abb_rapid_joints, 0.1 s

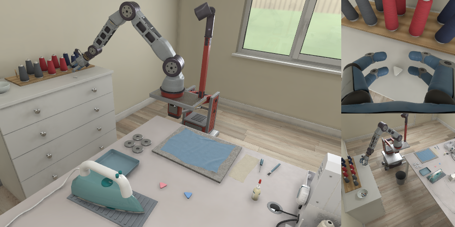R joints 71 38 102 -4 -11 93, 559 -716 917, 27 -73 -63, -94 -35 0, 42, tips 18 -29 131, 18 29 130, -18 29 130, -18 -29 130. Torso joints 347. Base. Camera 1523 757 1437, -75 -47 -47, -55 83 5
MoveAbsJ [70.5,38.0,101.9,-4.0,-10.8,93.4], vmax, fine, tool0;
g_MoveTo 41.9;
Set_thumb [18.4,-29.4,130.9];
Set_index [18.4,28.5,130.3];
Set_middle [-18.4,29.1,130.4];
Set_ring [-18.4,-29.4,130.2];
Set_torso [346.7];
Set_base [0.0,0.0,0.0];

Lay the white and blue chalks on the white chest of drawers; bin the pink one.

MoveAbsJ [70.2,37.5,102.2,-3.8,-10.7,93.2], vmax, fine, tool0;
g_MoveTo 41.5;
Set_thumb [18.4,-29.3,130.9];
Set_index [18.4,28.7,130.2];
Set_middle [-18.4,29.4,130.4];
Set_ring [-18.4,-29.6,130.3];
Set_base [0.0,0.1,0.0];
